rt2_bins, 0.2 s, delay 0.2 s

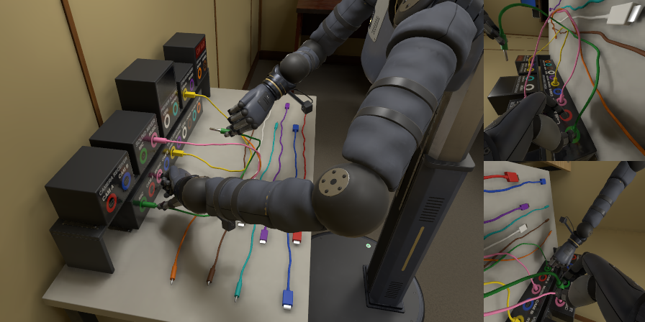R 433 108 192, 78 0 -62, 0 100 0, 3, tips 15 33 125, 16 56 127, 6 45 64, -10 43 57, -22 41 52. L 568 258 70, 75 -1 -67, 1 100 -1, 13, tips 15 -27 124, 15 -66 125, 6 -44 72, -10 -41 63, -21 -39 59. Base. Camera 265 830 673, 15 -77 -61, -98 -19 0

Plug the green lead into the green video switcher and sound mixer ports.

0 128 128 128 128 128 128 255 128 128 128 128 128 128 128 128 128 128 128 128 128 128 128 104 129 154 128 128 128 223 128 128 128 128 128 128 128 128 128 128 128 129 128 128 128 128 128 128
